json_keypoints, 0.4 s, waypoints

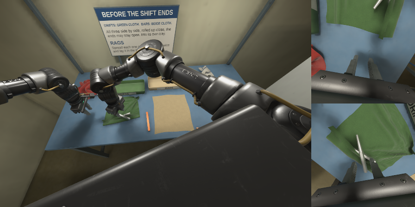R 492 60 71, 0 -1 -100, 73 -69 1, 38. L 583 248 71, 0 0 -100, -95 30 0, 30. Base. Head -23 57. Camera 115 -27 670, 50 -21 -84, -39 -92 0
{"right": {"points": [491.5, 60.9, 191.1, 470.3, 80.0, 70.9, 512.9, 39.9, 71.3]}, "left": {"points": [583.1, 247.6, 191.3, 559.5, 255.3, 71.2, 607.4, 240.2, 71.4]}, "base": [0.0, 0.0, 0.000], "head": [-0.401, 1.001]}

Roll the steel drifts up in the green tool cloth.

{"right": {"points": [491.5, 60.6, 183.3, 470.4, 79.9, 63.2, 512.9, 39.7, 63.5]}, "left": {"points": [583.2, 247.4, 191.4, 559.5, 255.2, 71.4, 607.4, 240.0, 71.5]}, "head": [-0.399, 1.001]}
